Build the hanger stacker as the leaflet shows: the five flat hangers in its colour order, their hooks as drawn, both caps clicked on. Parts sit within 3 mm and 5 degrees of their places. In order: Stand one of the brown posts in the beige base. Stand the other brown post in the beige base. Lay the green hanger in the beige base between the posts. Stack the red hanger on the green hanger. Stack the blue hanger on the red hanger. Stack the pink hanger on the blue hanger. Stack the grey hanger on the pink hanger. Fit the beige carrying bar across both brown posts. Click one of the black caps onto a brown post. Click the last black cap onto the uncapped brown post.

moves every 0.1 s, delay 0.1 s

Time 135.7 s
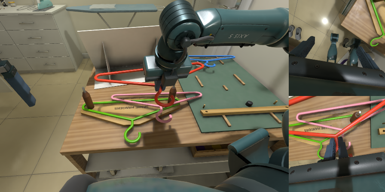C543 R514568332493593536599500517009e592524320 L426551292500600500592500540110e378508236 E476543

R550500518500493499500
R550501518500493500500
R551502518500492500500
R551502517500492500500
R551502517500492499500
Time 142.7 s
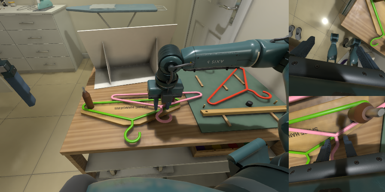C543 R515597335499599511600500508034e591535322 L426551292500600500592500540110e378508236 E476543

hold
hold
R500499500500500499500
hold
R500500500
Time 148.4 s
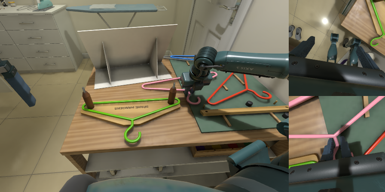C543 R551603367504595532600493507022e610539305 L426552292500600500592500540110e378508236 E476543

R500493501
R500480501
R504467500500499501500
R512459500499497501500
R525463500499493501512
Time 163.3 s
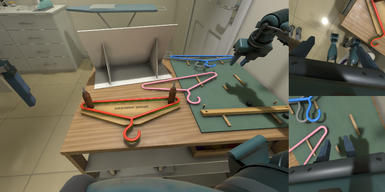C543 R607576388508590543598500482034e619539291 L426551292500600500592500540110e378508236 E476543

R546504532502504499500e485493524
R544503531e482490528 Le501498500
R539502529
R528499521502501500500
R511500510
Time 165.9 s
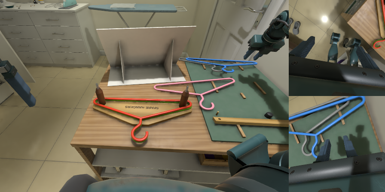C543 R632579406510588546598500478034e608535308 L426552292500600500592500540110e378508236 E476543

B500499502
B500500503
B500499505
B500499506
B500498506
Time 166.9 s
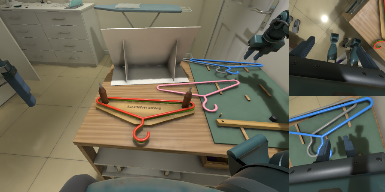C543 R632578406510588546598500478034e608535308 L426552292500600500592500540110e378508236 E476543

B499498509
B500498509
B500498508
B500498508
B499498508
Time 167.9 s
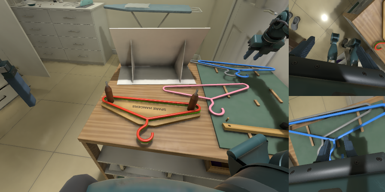C543 R632579406510588546598500478034e608535308 L426552292500600500592500540110e378508236 E476543

hold
hold
hold
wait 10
B500501497
B500502493
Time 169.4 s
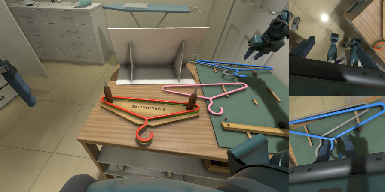C543 R632579406510588546598500478034e608535308 L426552292500600500592500540110e378508236 E476543

B500502491
B501502492
R498503500499500500500 B500500502
R493510502497501500500
R487517503495502500500
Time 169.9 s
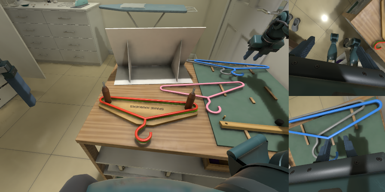C543 R631579406510589545598500478034e608535307 L426552292500600500592500540110e378508236 E476543

R484523504493503501500
R483526504493502501500
R487524503495501500500
R494520501
R498516500
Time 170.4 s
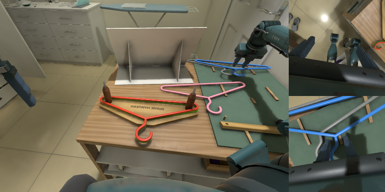C543 R624592407511593535597498475034e601537315 L426552292500600500592500540110e378508236 E476543

R500513500
R500507501
hold
hold
hold
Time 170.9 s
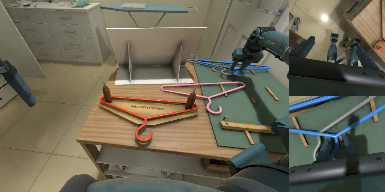C543 R624597408511593535597498475034e600539316 L426552292500600500592500540110e378508236 E476543

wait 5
R499501501
hold
hold
hold
R500500500500500500466
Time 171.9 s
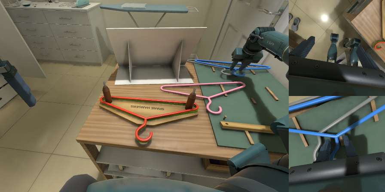C543 R623597408511593535597498475034e600540316 L426552292500600500592500540110e378508236 E476543

hold
hold
hold
hold
hold
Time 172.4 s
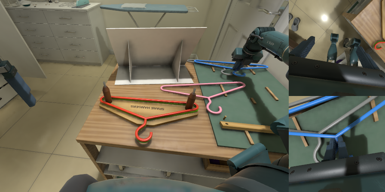C543 R624597408511593535597498475008e600540316 L426552292500600500592500540110e378508236 E476543

R500495499
R500485497
R499474489
R498465478
R497466467501499501500
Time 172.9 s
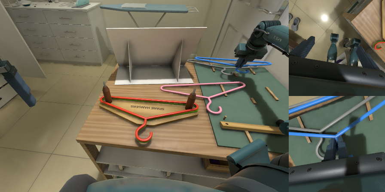C543 R623589405511593535597498475008e603537313 L426552292500600500592500540110e378508236 E476543

R494474459502499501500
R491481454503498500500
R489484450504498500500
R488486448504498500500
R487488447504497500500e516522450
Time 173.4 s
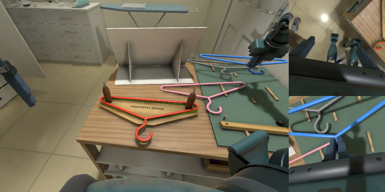C543 R620575381511590541597499477008e621540288 L426552292500600500592500540110e378508236 E476543

R483488448504497501500e511522453
R477489450503497501500e506519460
R470489455503498500500e503515466
R461491463504498500500e501511475
R453492471503498500500e500505489
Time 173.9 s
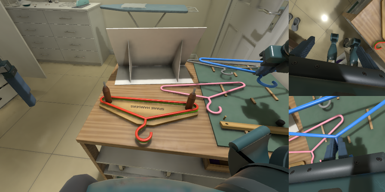C543 R608569355510587549598500481008e626551264 L426552292500600500592500540110e378508236 E476543

R447494481501498500500e500498506
R444496489e499491522
R443498496e498485533
R442500500e495482541
R442500502
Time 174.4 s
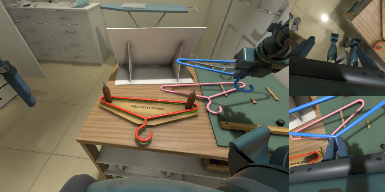C543 R579567347509586551598500483008e626548269 L426552292500600500592500540110e378508236 E476543

R443499501
R443500498500500500500
R443501494
R444501491
R445501487e463476547
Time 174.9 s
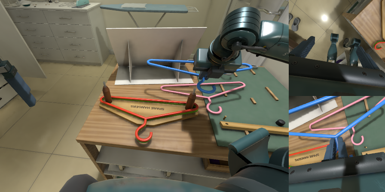C543 R548567346509586551599499483008e616536296 L426552292500600500592500540110e378508236 E476543

R446501482
R448502478
R449503475
R450503473e442481533
R451503471e437472524
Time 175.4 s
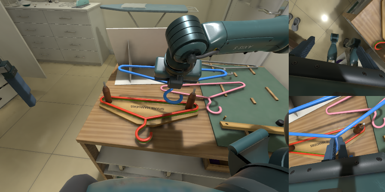C543 R520569334509586551599500483008e592525320 L426552292500600500592500540110e378508236 E476543

R454503472e437469515
R461502477e446471506
R471502483500500501500e460481502
R486501491
hold
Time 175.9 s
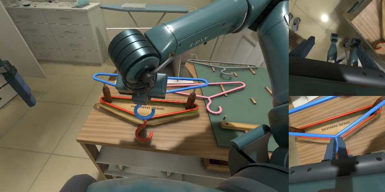C543 R500570322509586551599500483008e563511328 L426552292500600500592500540110e378508236 E476543

R500500500500500500500
hold
hold
R501511501
R501524502500501499500
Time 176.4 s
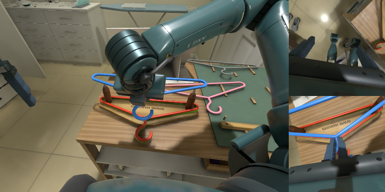C543 R499570322509586551598500483008e561510328 L426552292500600500592500540110e378508236 E476543

R500536502
R500542501
R501542500
R501536499e490518505
R500527499e491513503
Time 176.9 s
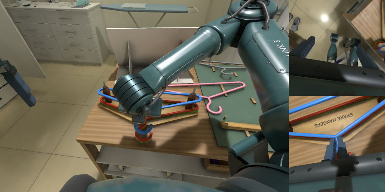C543 R500591323510586550598499482008e557521332 L426552292500600500592500540110e378508236 E476543

R500519500e495509502
R500510500
hold
hold
hold
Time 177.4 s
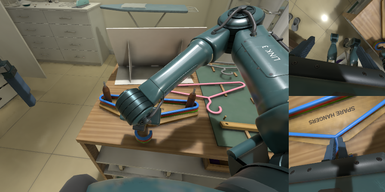C543 R499597322510586550598500482008e554525333 L426552292500600500592500540110e378508236 E476543

R500500500500500500514
hold
hold
hold
R500498500
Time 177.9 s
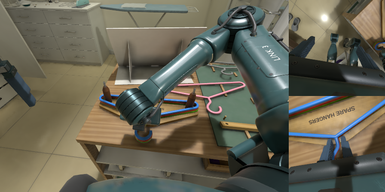C543 R499597322510586550598500482022e554525333 L426552292500600500592500540110e378508236 E476543

R500488500
R501476502500500500512
R508465508
R518460516500499499500
R528467525
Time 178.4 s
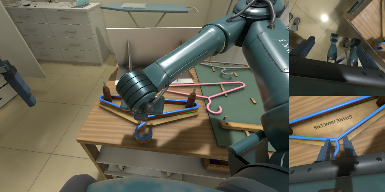C543 R502586325510586550598499482034e559520331 L426552292500600500592500540110e378508236 E476543

R535477532500498499500
R539482535500498499500e558503478
R540484534500498499500e554506475
R543488531500498499500e551513472
R546493528500498499500
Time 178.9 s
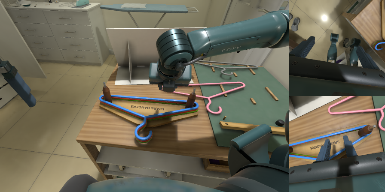C543 R521574342509586550599498486034e589519321 L426552292500600500592500540110e378508236 E476543

R549499523500497498500
R551505518500497498500
R552512513500498499500
R552516509500498499500
R552518506500497498500
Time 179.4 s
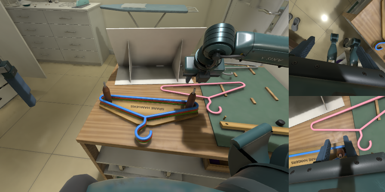C543 R549576353509586551599496490034e613533301 L426552292500600500592500540110e378508236 E476543

R550518505500497498500
R543516504e516523461
R534513503e510519470
R519507501
hold
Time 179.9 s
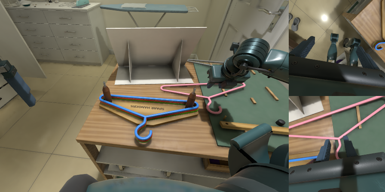C543 R571584355509586551600494493034e623546280 L426551292500600500592500540110e378508236 E476543

hold
hold
R499509500500498500500
R499518499500496501500
R500526498499495501500
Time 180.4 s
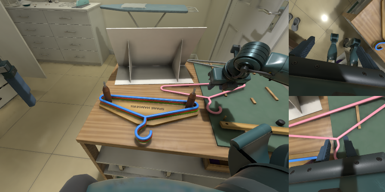C543 R571587355508586551600494495034e624547278 L426552292500600500592500540110e378508236 E476543

R499528498499495501500
R499525499500496501500
R500520499
R500516499500500500500
R500513499e499501502
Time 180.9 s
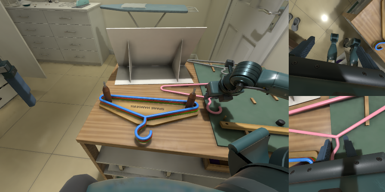C543 R571600354503586551600496501034e624547275 L426552292500600500592500540110e378508236 E476543

R500507500e500503500
hold
hold
R500500500
R500500500500500500466
hold
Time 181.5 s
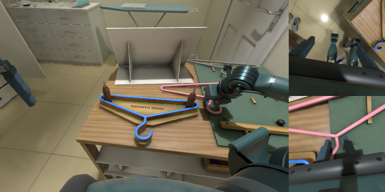C543 R571602354504586551600495501034e624548275 L426551292500600500592500540110e378508236 E476543

hold
hold
hold
hold
R500499500
R499490500
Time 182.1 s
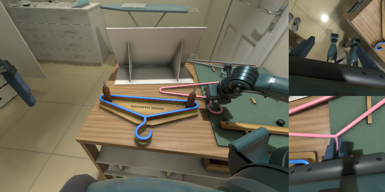C543 R571602354504586551600495501008e624548275 L426551292500600500592500540110e378508236 E476543

R499478500
R499465499500502500500
R497455497500503501500
R493449495501504501500
R489448495501505501500
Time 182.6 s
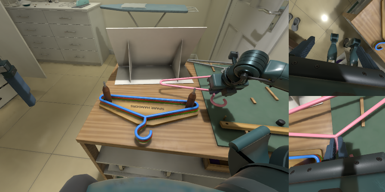C543 R571588353504586551600496499008e624547275 L426551292500600500592500540110e378508236 E476543

R477455493500505501500
R464465491500505501500
R454478489501505501500
R449489488501505501500
R448496486500504501500e470466544
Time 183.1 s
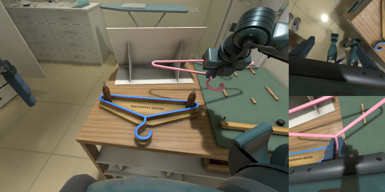C543 R556567349507586551599498489008e619538291 L426551292500600500592500540110e378508236 E476543

R448499484500503501500e466464541
R449500482500503501500e459465539
R449503479500503501500e452469538
R450503476e448473534
R451504474e445476529
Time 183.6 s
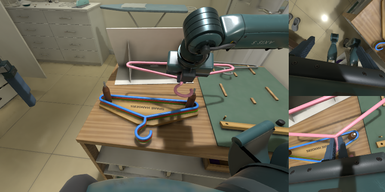C543 R528567339510586551598499483008e598520314 L426552292500600500592500540110e378508236 E476543

R452504473e441479524
R454505473e439482519
R460504476e446487513
R469503481e458492507
R483502490
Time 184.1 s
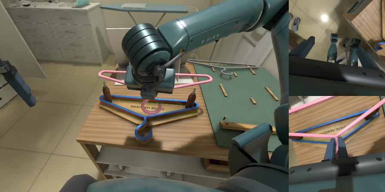C543 R503569325510586551598499482008e567510326 L426552292500600500592500540110e378508236 E476543

hold
hold
hold
R501510500500502500500
R502523499500503499500
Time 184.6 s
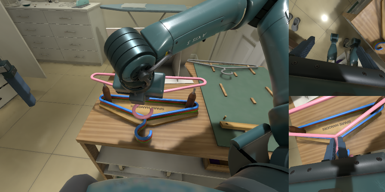C543 R499570322509586550598500483008e561509327 L426551292500600500592500540110e378508236 E476543

R501535499500502499500
R500541500
R501540500e489519507
R501534500
R500525500
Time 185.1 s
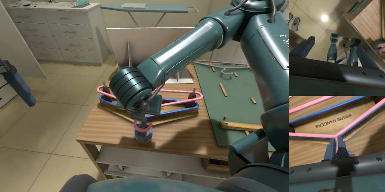C543 R499587322511586550598499480008e556517331 L426551292500600500592500540110e378508236 E476543

R500518500
R500509500
hold
hold
R500500500501500500514
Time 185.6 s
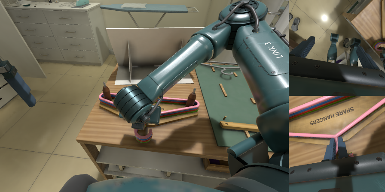C543 R499596322511586550598499480008e554522332 L426552292500600500592500540110e378508236 E476543

hold
hold
hold
R500498500
R500489500
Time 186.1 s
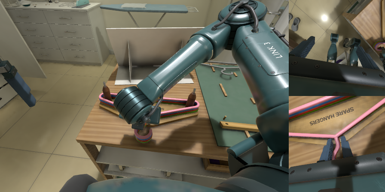C543 R499596322511586550598500480022e553522332 L426552292500600500592500540110e378508236 E476543

R502478502499500500512
R510468508
R519465516
R529470524499500500500e552489485
R536477530e559497481
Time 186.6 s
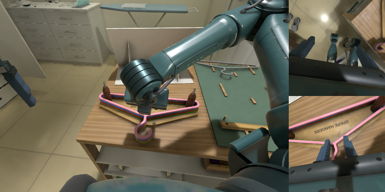C543 R505582327511586550598499480034e564516329 L426552292500600500592500540110e378508236 E476543

R539482532498501501500e559505478
R539484531
R540486530499500500500
R542488529499500500500
R545491528
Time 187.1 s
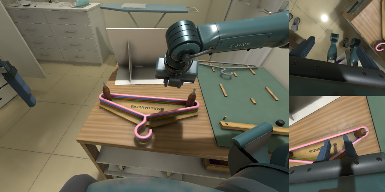C543 R526572344510588547598500479034e594520317 L426552292500600500592500540110e378508236 E476543

R546493526499501500500
R547496524
R548499523499500500500
R549501521499500501500
R549502520499500501500
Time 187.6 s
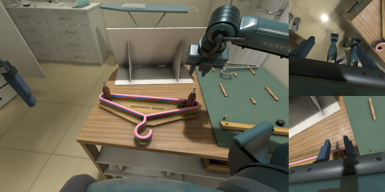C543 R552570358510589545598500478034e612532301 L426552292500600500592500540110e378508236 E476543

R549504520499500500500
R548505521499500500500
R547505522499500500500
R547505524499501500500
R545506527499501500500
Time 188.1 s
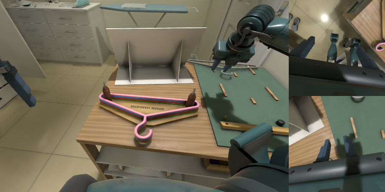C543 R578572369508590543598501478034e620540289 L426552292500600500592500540110e378508236 E476543

R543507530499500500500
R540508533499500500500
R537508537499500500500
R533509540498501500500
R529509542498501501500e480483530
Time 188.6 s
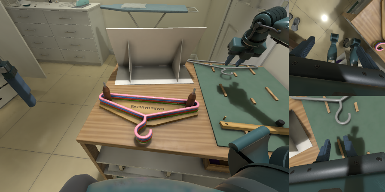C543 R600576387508591540597502478034e618538292 L426552292500600500592500540110e378508236 E476543

R527509544e475481535
R526507545
R521506539501500499500
R515505531
R508503518
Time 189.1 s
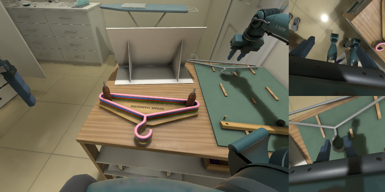C543 R614581408507592538597502477034e604531311 L426551292500600500592500540110e378508236 E476543

hold
hold
hold
hold
hold
R499500500
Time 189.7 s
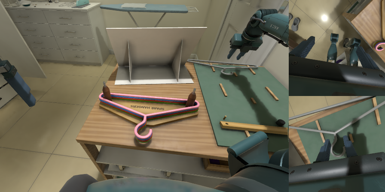C543 R615581411507592538597502477034e599531316 L426551292500600500592500540110e378508236 E476543

hold
R499500501
hold
hold
hold
R499509502500500499500
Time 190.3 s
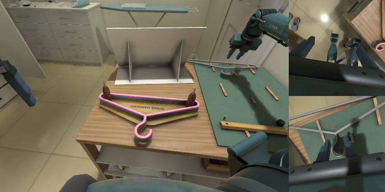C543 R614581412507592538597502477034e599531316 L426551292500600500592500540110e378508236 E476543

R497518504
R496525507500500498500
R496527507500501498500
R496524505500500498500
R499519503500500499500
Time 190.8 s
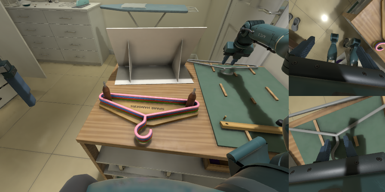C543 R613593414510592538597499476034e595535319 L426551292500600500592500540110e378508236 E476543

R499516501
R500513500
R500508499
R500502500
hold
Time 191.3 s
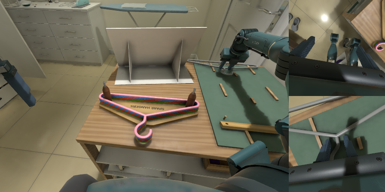C543 R612599415510592538597499476034e594539320 L426551292500600500592500540110e378508236 E476543

hold
R500500500500500500466
hold
hold
hold
hold
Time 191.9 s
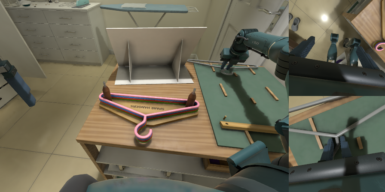C543 R612599415510592538597499476014e594539320 L426551292500600500592500540110e378508236 E476543

hold
R500498500
R501490499
R505480497
R515471490
